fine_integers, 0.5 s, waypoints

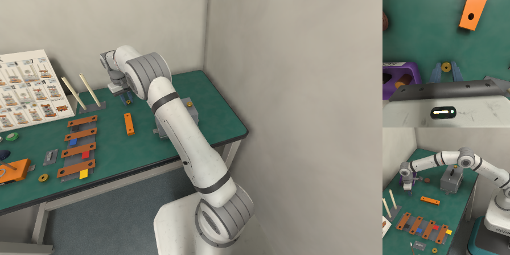R 705 227 15, 0 0 -100, -36 93 0, 24. Camera -3 124 554, 60 -22 -77, -34 -94 0
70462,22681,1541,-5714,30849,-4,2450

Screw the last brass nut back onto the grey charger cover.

65294,19898,7370,-14573,27789,-120,30
